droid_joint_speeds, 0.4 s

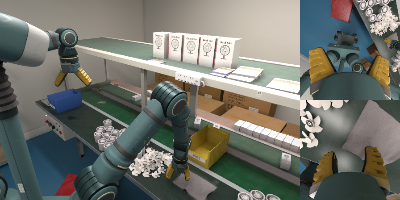R joints 51 22 3 119 -28 28 -20, 331 -491 46, 0 4 -100, -9 -100 -4, 62. L joints -44 17 3 82 -15 96 47, 392 -34 497, 0 0 -100, 0 -100 0, 87. Torso joints 24. Camera -443 -348 796, 91 -1 -40, -1 -100 0

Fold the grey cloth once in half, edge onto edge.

[0.12, -0.19, -0.08, -0.06, 0.24, 0.14, 0.17, 0.30, 0.00, 0.00, 0.00, 0.00, 0.00, 0.00, 0.00, 0.00, 0.000]
